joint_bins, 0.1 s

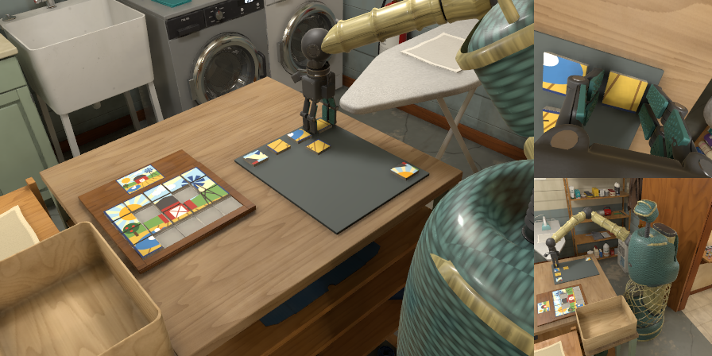R joints 127 43 39 90 118 69 32, 813 -370 29, 0 0 -100, -5 -100 0, 62. Torso joints 518. Base. Camera -112 534 794, 64 -48 -59, -65 -76 -8

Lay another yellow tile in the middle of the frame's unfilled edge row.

128 128 128 128 128 128 128 106 128 128 128 128
